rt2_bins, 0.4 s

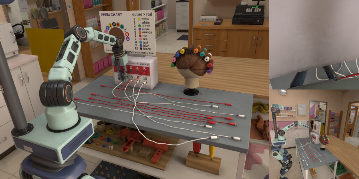R 711 81 71, 17 0 -99, 0 -100 0, 22. Base. Camera -585 -711 702, 79 43 -43, 45 -89 -8

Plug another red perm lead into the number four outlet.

0 121 129 149 128 128 137 215 128 128 128
